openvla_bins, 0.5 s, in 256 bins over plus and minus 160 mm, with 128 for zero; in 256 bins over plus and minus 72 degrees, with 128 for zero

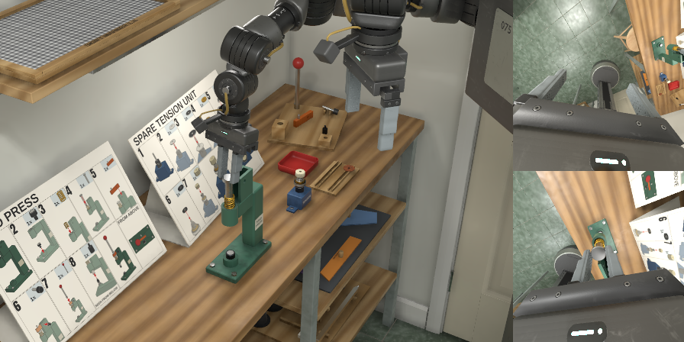R -60 8 1703, -9 89 45, -75 -36 56, 26. L 166 -73 1170, 0 84 54, -29 -52 80, 110. Camera 1189, 0 -84 -54

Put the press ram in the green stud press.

128 136 134 128 128 128 0 128 128 128 128 128 128 255
